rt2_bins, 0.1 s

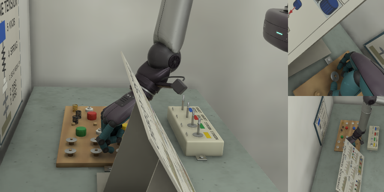R 515 187 8, 0 0 -100, 86 50 0, 21, tips 16 22 107, 17 72 108, 6 43 74, -10 40 66, -21 39 59. Base. Camera 511 1062 423, -4 -95 -30, -100 3 5

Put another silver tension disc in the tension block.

0 128 128 128 128 128 128 200 128 128 128 128 128 128 128 128 128 128 128 128 128 128 128 128 128 128
